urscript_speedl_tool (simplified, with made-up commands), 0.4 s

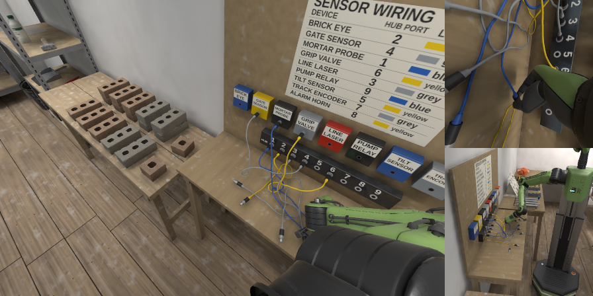R 389 687 319, 71 69 -16, 4 19 98, 3, tips 14 35 124, 15 60 126, 7 45 63, -10 43 55. Base. Head -34 46. Camera 1555, 0 72 70, 100 0 0

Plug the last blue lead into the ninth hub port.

speedl(in_tool([0.004, 0.006, -0.002, -0.05, 0.00, -0.13]), a=5)
rq_move(255)
set_thumb([0.000, 0.000, 0.000])
set_index([0.000, 0.000, 0.000])
set_middle([0.000, 0.000, 0.000])
set_ring([0.000, 0.000, 0.000])
set_base([0.000, 0.000, 0.000])
set_head([0.00, 0.00])
